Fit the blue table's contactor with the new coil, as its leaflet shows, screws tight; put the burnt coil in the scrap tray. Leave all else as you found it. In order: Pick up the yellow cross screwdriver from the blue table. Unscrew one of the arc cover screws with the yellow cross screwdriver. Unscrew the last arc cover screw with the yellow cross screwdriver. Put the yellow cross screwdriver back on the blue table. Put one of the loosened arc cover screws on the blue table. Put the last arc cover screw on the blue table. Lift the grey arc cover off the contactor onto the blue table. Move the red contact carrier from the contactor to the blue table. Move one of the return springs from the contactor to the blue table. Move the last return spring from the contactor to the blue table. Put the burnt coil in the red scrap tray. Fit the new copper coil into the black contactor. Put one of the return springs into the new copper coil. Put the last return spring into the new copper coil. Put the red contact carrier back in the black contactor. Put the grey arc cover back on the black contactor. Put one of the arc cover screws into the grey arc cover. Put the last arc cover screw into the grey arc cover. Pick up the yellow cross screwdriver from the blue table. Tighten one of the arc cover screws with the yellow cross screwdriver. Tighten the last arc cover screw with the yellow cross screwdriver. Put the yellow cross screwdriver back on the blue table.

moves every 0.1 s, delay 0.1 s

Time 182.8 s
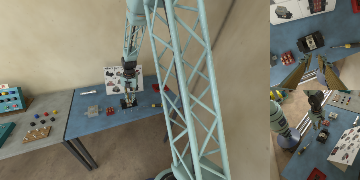C538 R489649407500600501600501493030e512468342 E480538

R505505483499472499500
R505512488499478499500
R503521492499485500500
R502526495499491500500
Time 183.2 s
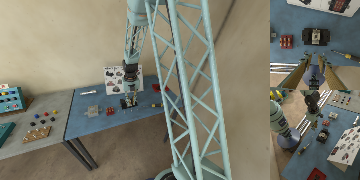C538 R491656401500600500596500529030e511469343 E480538

R501526497
R500521499
R500512500
hold
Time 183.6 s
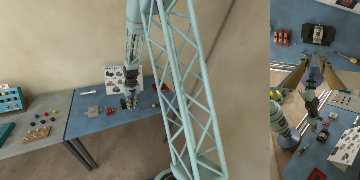C538 R491664400500600500595500531030e509474349 E480538

hold
hold
hold
hold
hold
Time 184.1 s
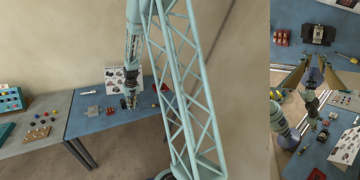C538 R491664400500600500595500531030e509474350 E480538

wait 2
R500505500
R500510500
R500516500
R500517500
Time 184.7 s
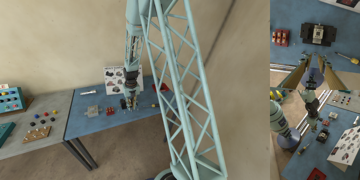C538 R491667400500600500595500531030e508476353 E480538

R499513501
R500507500
R500502500
hold
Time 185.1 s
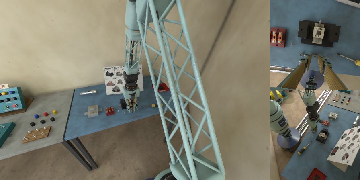C538 R491672400500600500595500531030e507479356 E480538

hold
R500500500500499500470
hold
hold
hold
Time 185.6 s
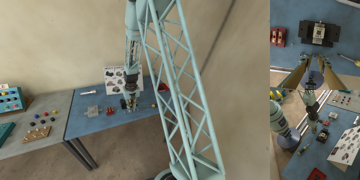C538 R491672400500600500595500532015e507479356 E480538

hold
hold
hold
hold
R498487505
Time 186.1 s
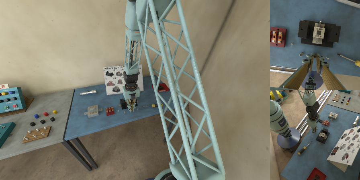C538 R491672400500600500595500532012e507479356 E480538

R496474512
R494463520
R492461526
R491464525
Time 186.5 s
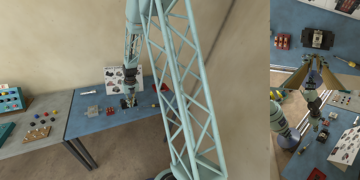C538 R488657408500600500595500532012e510473349 E480538

R492474523
R494491518
R496504511
R498511506
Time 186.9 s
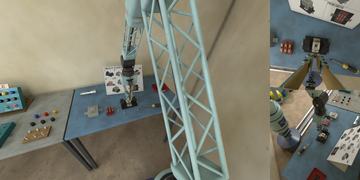C538 R486651416500600499595500532012e510473349 E480538

R500511502
R500507500
hold
hold
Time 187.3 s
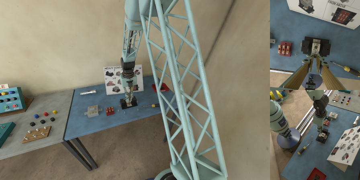C538 R486654416500600500595500532012e509475351 E480538

hold
R500502500
R501504500
R501506500
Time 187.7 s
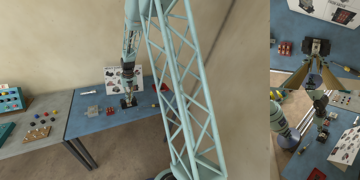C538 R486655416500600500595500532012e509475351 E480538

R500506500
R500504500
R500502500
R500501500
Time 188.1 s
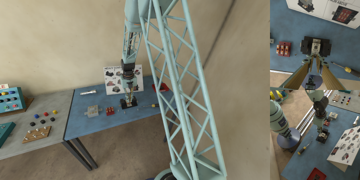C538 R486657416500600500595500532012e509476352 E480538

hold
hold
hold
R500504500
R500509500
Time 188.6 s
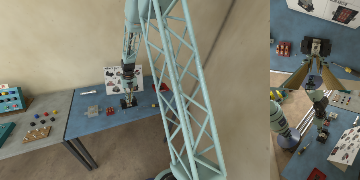C538 R486658416500600500595500532012e508476353 E480538

R500515500
R500519500
R500518500
R500514500
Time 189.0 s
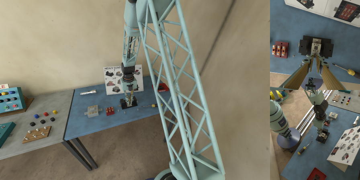C538 R486665416500600499595500532012e507481358 E480538

R500508500
R500504500
hold
hold
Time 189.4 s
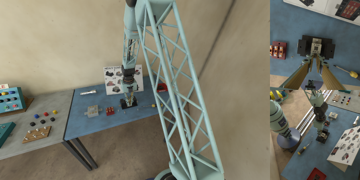C538 R486668416500600500595500532012e506482359 E480538

hold
R500500500500500500510
R500500500500500500508
hold
hold
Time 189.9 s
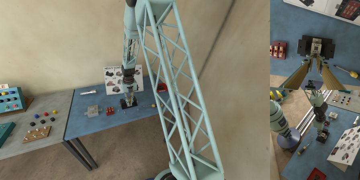C538 R486668416500600500595500532020e506482359 E480538

hold
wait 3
R500495500
R500487500
R499477499
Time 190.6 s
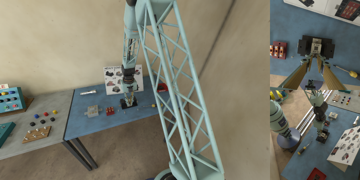C538 R486665416500600500595500532020e507480357 E480538

R498471496500500500510
R494471490
R491475483
R487483475
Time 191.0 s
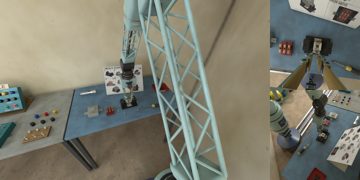C538 R483652411500600501595500531030e508472347 E480538

R484490469
R484499470
R487508475
R491519482
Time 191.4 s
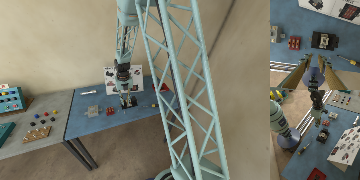C538 R476653399500600501595499531030e504469340 E480538

R494526490
R498527496
R500522498
R500512500
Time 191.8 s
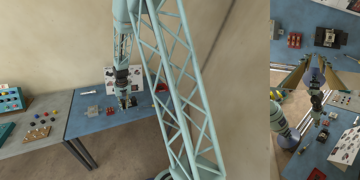C538 R475663397500600500595500532030e499474346 E480538

hold
R500499500
hold
hold
hold
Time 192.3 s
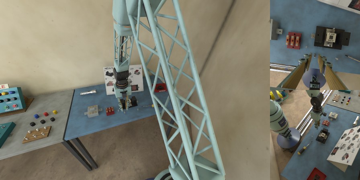C538 R475663397500600500595500532030e499475347 E480538

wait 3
R500505500500501500500
R500510500
R500516500
R500517500
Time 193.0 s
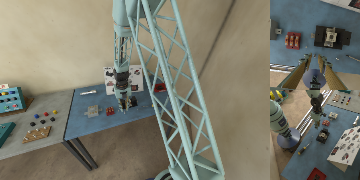C538 R475667397500600500595500531030e498477350 E480538

R500514500
R500507500
hold
R500501500
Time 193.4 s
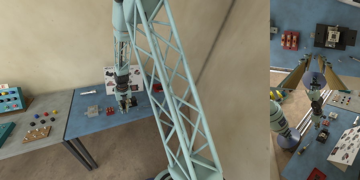C538 R475671397500600500595500531030e497480352 E480538

hold
R500500500500500500470
hold
hold
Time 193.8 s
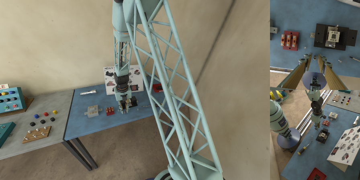C538 R475672397500600500595500531030e497480352 E480538

hold
hold
hold
hold
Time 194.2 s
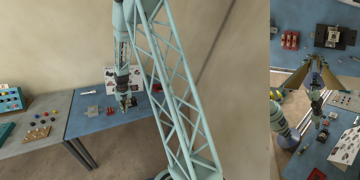C538 R475672397500600500595500531012e497480352 E480538

hold
R500495500
R500490501
R501481505
R501475512
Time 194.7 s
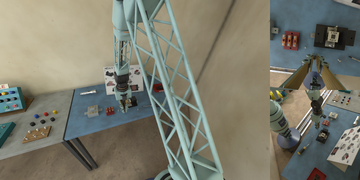C538 R475668397500600500595500531012e498477349 E480538

R502471522
R503471532
R504472540
R504473546
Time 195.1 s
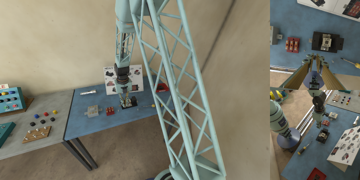C538 R477656408500600500595500531012e504474347 E480538

R504477548
R505481546
R504490538
R503500530
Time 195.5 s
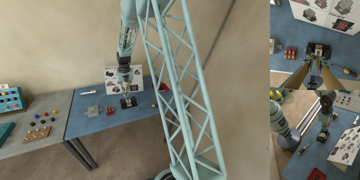C538 R479646428500600498595501531012e507477353 E480538

R502513520
R501521512
R500520505
R500514501
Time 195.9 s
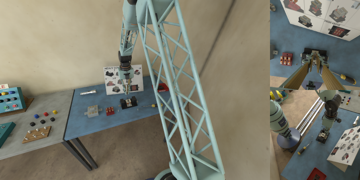C538 R480651435500600499595500531012e506482359 E480538

R500507500
hold
hold
hold
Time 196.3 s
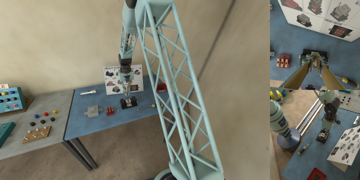C538 R480654435500600500595500531012e506483360 E480538

R499502500
R499504500
R500506500
R500507500500499500500
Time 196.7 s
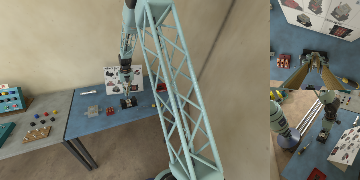C538 R479656435500600500595500531012e506484361 E480538

R500505500
R500503500
hold
hold
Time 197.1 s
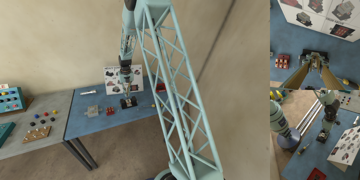C538 R479657435500600500595500532012e505484362 E480538

hold
R500504500
R500509500
R500515500
